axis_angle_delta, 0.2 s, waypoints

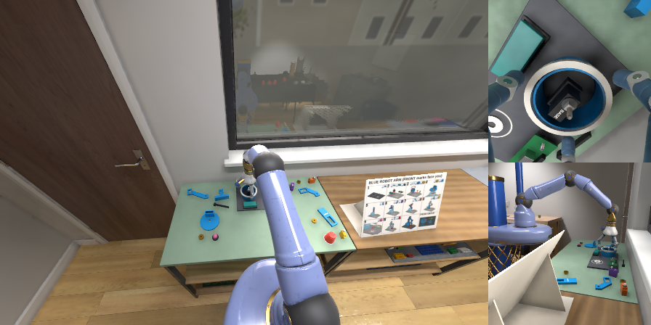R 634 70 864, 0 2 -100, 99 17 0, 107, tips 0 -63 147, 54 29 147, -54 29 146. Base. Camera 24 145 1624, 74 -6 -66, -8 -100 0

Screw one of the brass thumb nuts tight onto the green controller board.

position: 0.0 0.0 1.0; gripper: 11.0; thumb: 0.0 0.0 0.0; index: 0.1 0.2 0.0; middle: 0.0 0.3 0.0
base: 0.0 0.0 0.0
